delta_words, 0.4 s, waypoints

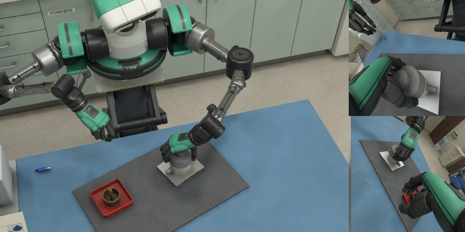R -257 1266 1065, 0 100 -1, 90 0 -43, 28, tips 15 25 125, 24 68 126, 6 68 125, -10 40 66, -21 39 60. L 3 1354 1043, -1 100 0, 97 0 -23, 75, tips 14 -2 124, 22 -92 125, 4 -91 125, -12 -85 122, -28 -87 109. Base. Camera 2294, -1 74 67, 100 1 0

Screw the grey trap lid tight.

R right 0 close 1t500500500i500500500m500500500r500500499l501500500 L up 1 away 1 cw 27 close 15t500476499i499515500m500509499r500503500 B500500500
